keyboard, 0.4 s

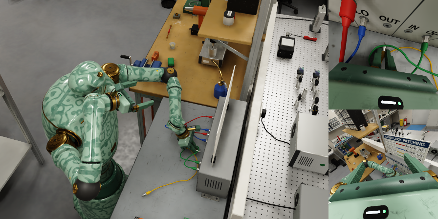R -100 910 899, 76 29 58, 58 8 -81, 110. L 142 1444 1005, 49 85 -17, -30 -2 -95, 12. Base. Camera 1475, -1 75 67, 100 1 0

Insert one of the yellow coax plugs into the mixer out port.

L> d6 r29 w4 x12
